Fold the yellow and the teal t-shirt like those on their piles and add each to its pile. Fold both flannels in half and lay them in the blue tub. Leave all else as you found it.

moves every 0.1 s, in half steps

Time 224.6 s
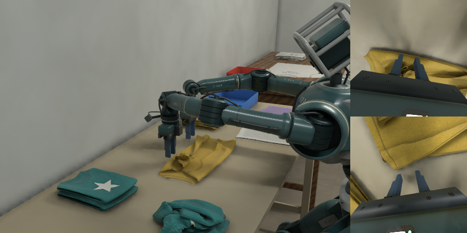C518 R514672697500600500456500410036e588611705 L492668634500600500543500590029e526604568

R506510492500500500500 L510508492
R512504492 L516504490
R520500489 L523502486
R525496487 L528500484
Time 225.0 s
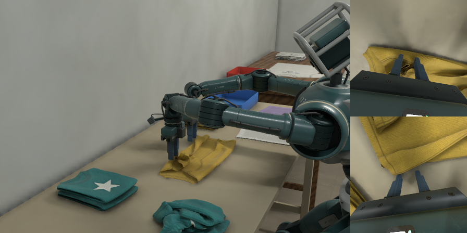C518 R516674695500600500456500410036e590611708 L495669632500600500544500590029e525604565

R528494488 L530500481
R528492488 L532500483
R526492489 L532502483
R525492487 L530502483
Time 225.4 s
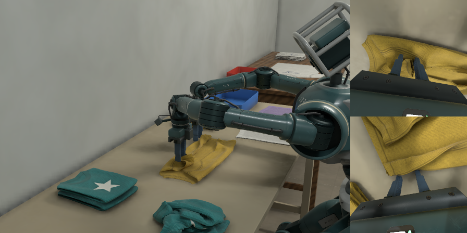C518 R522672692500600500456500410036e594609712 L502669629500600500544500590029e525603558

R525492487 L530502481
R526494489 L531502481e502488476
R527498486 L531502481
R529502486 L532504483
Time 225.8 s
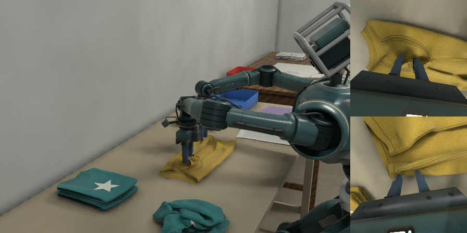C518 R528671690499600500456500410036e597608716 L509670625500600500544500590029e526601553

R533502485 L532504483
R533500485e517486513 L531502481
R533500485e517490513 L531500481
R531498485e517494513 L531500481
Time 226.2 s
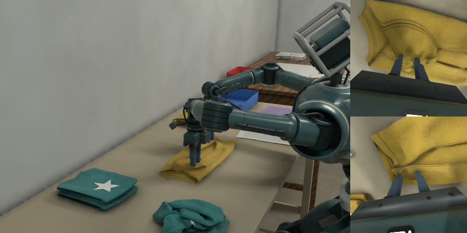C518 R534671686499600500456500410036e601606719 L515670621500600500544500590029e526601548

R533498485 L531500481
R530496488 L528498484
R524494490 L525496487
R518490492 L520492489
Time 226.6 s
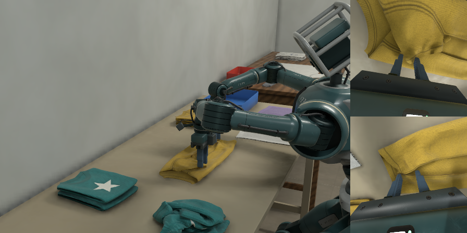C518 R541670683499600500456500410036e604605721 L522670617500600500544500590029e527600544

R514484493 L516488490
R513480494 L514482493
R511476494 L513476494
R509474495 L511474494
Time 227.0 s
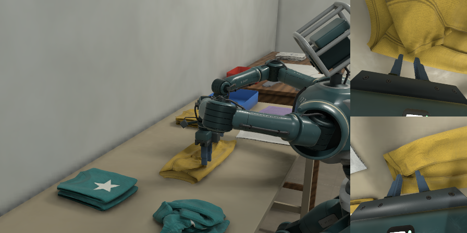C518 R543666682499600500456499410036e606603722 L525666616500600500544500590029e528599542

R508472497 L509472497
R506472498 L506472498e506480498
R504474499 L504474499
R502484499 L502484499499500503500
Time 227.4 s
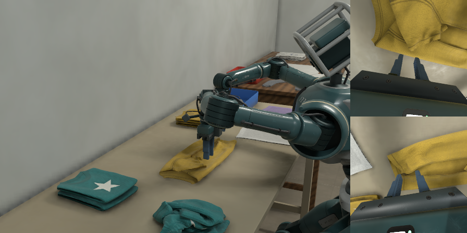C518 R545660681500600500456499410036e607600722 L526660615500600500544500590029e529595541

R500494500
L500500500500500500500
hold
R501500502 L501498502
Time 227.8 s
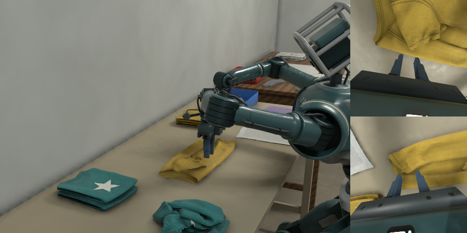C518 R545659681500600500456499410036e607600722 L526660615500600500544500590029e529595541

R507498514500506500500 L503496514
R516494528497514499503 L505494528
R521490537497518499500 L509494537
R524488540497520499500 L510494541
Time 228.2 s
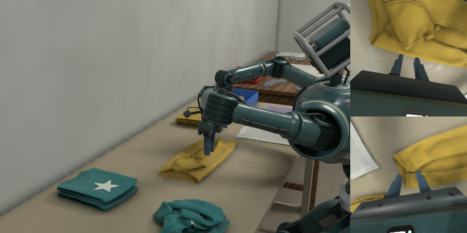C518 R548658686500600498449499414039e612600725 L527658620500600500544500590029e528594546

R526488544496522501500 L511494543
R527488548496524501500e548496524 L512492547500500500503
R530486549496526499500e547494520 L512494549
R530486551497528499504 L513494550
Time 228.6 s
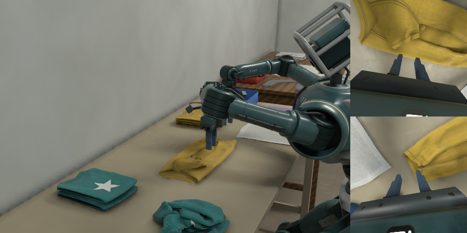C518 R553655696499600496434496425039e622599730 L530657630500600499544501590032e528593556

R531488553497530499500 L513496555
R533486554496530499500 L513494557502500499500
R533486554496530499500 L513496557e508494554
R533486554496532499504 L513496557500500500503
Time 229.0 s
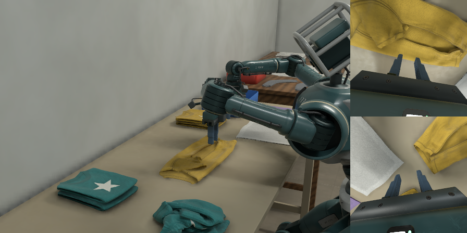C518 R561652708498600493419494441043e633600734 L533656642500600500544500590032e529593568

R533488554496532499500 L514498559
R535488553496532499500 L516498558502498499500
R534488550496534499500 L516500558
R532488550496534499503 L514500559
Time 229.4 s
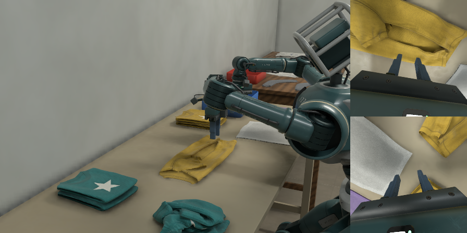C518 R568650719496599490407493463047e644602736 L536656655500600500543500590035e531594580

R532490550496534499500 L514500559
R531492548496534499503 L515500556e523502555
R532492544495534498500 L515502556e526504557
R533492541492534496500 L514506559e528510556
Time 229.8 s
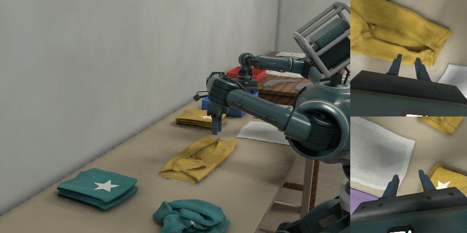C518 R575648730494599487401492488053e652604737 L539656667500600500543500590035e536595592

R533492541492532496500 L517512562e531516559
R535494539495532498504 L517514562e535518560
R531494536495532498500 L515518556
R528494533494530496500 L513522550
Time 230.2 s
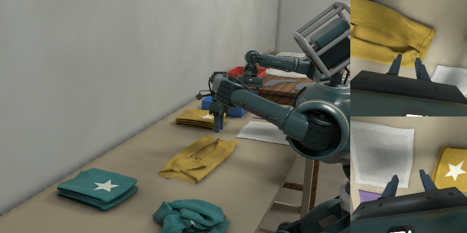C518 R582646738492598484401494513057e659606737 L542659680500600500543500590035e543599605

R522494528494528496500 L510522541
R519496525495528498503 L508522529
R515498520495526498500 L507524519500500500500
R510500516495524498500 L504524511
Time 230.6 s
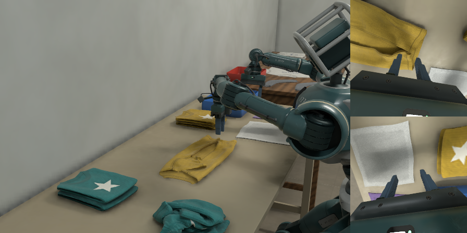C518 R587645744491598481406498533060e663607737 L544663687500600500543500590035e548604612

R506500513495522498500 L502528506
R506500511495520498500 L499528503
R503500508495518498500 L501530502
R502500506497516497500 L501526502
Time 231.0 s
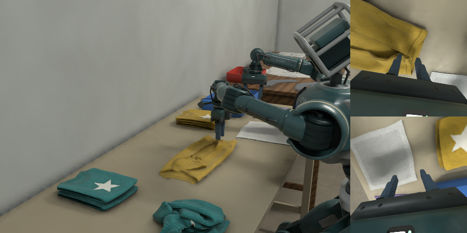C518 R588646746490597479412501547060e664608737 L544670688500600500543500590035e549607613

L502516499
hold
L500500500
hold
hold
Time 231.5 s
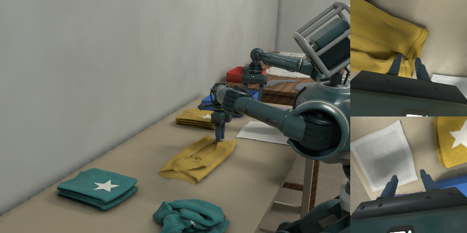C518 R588646746490597479414502551060e664608737 L544672688500600500543500590035e549608613

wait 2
L500504500
L500506500
L500508500
L500508500
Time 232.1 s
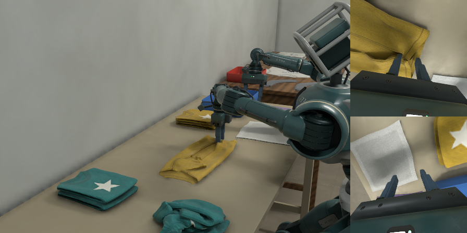C518 R588646746490597479414502551060e664608737 L544673688500600500543500590035e549609613

L500508500
L500508500
L500508500
L500508500
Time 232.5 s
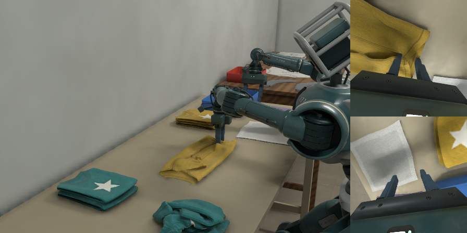C518 R588645746490597479414502550060e664608737 L544674688500600500543500590035e549610614

hold
hold
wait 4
L499508498500500500493
hold
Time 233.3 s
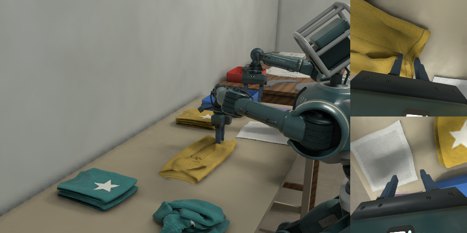C518 R588645746490597479414502550060e664608737 L544674688500600500543500590029e549610614

L500506500
hold
L503508501501500497493
hold
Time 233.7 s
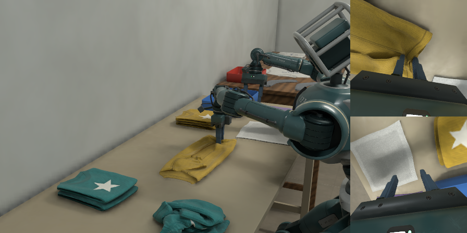C518 R588645746490597479414502550060e664608737 L544674688500600500543500590022e549610613

hold
hold
L500506500499502498493
hold
L503508501
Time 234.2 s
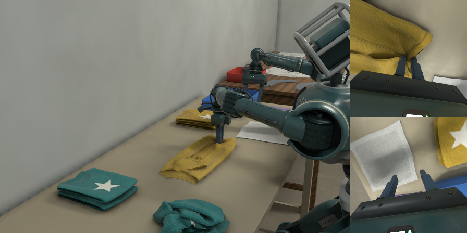C518 R588645746490597479414502551060e664608737 L544674688500600500544500590015e549610613

hold
L503508501500500500494
hold
L502508499500500500497
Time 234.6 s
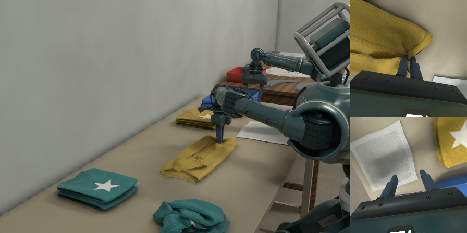C518 R588645746490597479414502551060e664608737 L544674688500600500543500590007e549610614

hold
hold
hold
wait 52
R497500499497508499500 L499498498
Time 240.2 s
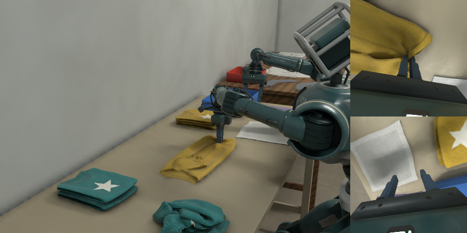C518 R588645746490597479414502551060e664608737 L544674688500600500543500590007e549610613

R495502498495516498500e496490499 L499488498
R492502496493518498500 L499478496
R492500494493520498500 L496472495
R491500492492522496500 L493468492
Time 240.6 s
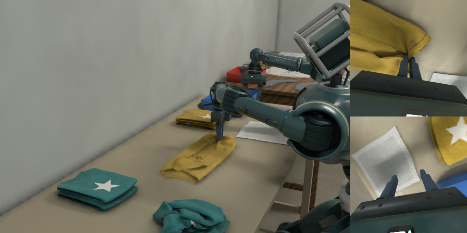C518 R587646745488596475422507563060e663607736 L544669687500600500543500590006e548608613

R490502491492524496500 L494468489
R488502489492526496500 L494466487
R487500487492526494500 L493462486
R487500486490526495500 L489460480501500497500
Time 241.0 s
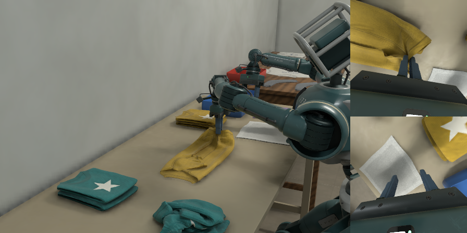C518 R584646743487595472436514575060e662606737 L542662684500600500543500590006e546604609

R487500486490528495500 L488458477503500497500e479472471
R485500482489528493500 L483456470504500499500e476466462
R483500481491528492500 L481454464504500499500
R482500479491528492500 L477456459505500496500
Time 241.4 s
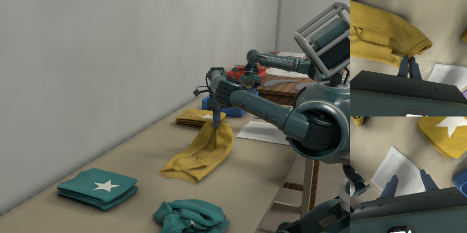C518 R580646739485594468454522586060e660606737 L539652677502600503543496590006e541598602

R481500477489528493500 L477458457505500496500
R481500477489528493500 L476462455506500498500
R481500477489526493500 L479468457506500498500
R483500476489526493500 L479472458507500496500
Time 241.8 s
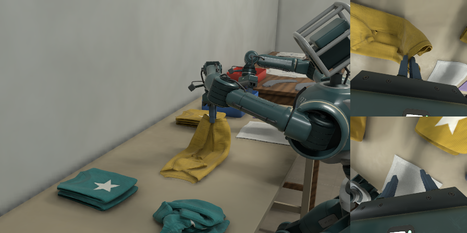C518 R577646734483591463474532591060e658605737 L534644668504600508543491590006e535594590

R483502476489526493500 L477476459507500496500e480490448
R481502477489524493500 L477478459507500496500e483488444
R483504476491522492500 L478480461507500496500
R483504476491520492500 L478484461507500496500
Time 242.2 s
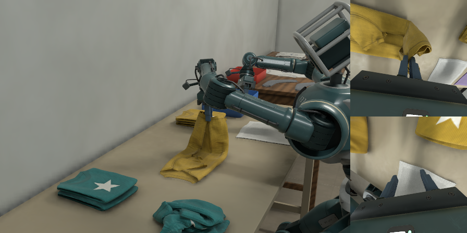C518 R573646729481590460492539592060e657605737 L529639659507599514543484589006e531592578

R484504478491520492500 L481488462507500496500
R485504482492518494500 L482490466507500496500
R488502483494516496500 L484492472506500498500
R492502490 L490494482
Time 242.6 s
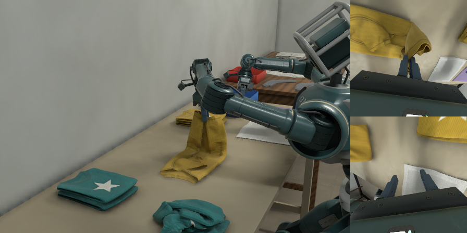C518 R570647725479588458505544590060e655605737 L526637652509598519542479588006e528593569

R497500497497502499500 L497498492
hold
R501500502500500500500
hold
hold
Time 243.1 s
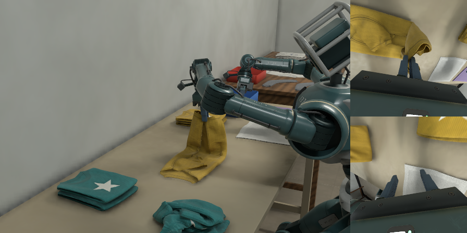C518 R570647725480588457505544589060e654605737 L526637652509598518542480588006e528593568

hold
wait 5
R494502489497504499500 L494500489505500496500
R487504479496506499500 L488502479509500495500
R481504469493508498500 L483504468511500494500
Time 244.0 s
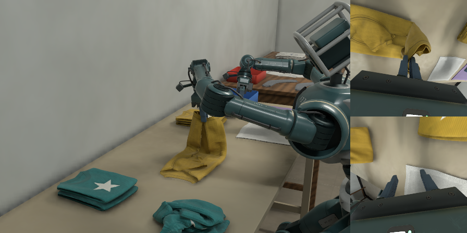C518 R568647723479587456508546588060e654605737 L524638649511597521542476588006e527595564

R478504465491510499500 L481506464511500496500
R474506462490510497500 L479510458514500493500e495518436
R471508459490512497500 L479512457516500492500
R468510456489514498500 L478516455516500492500
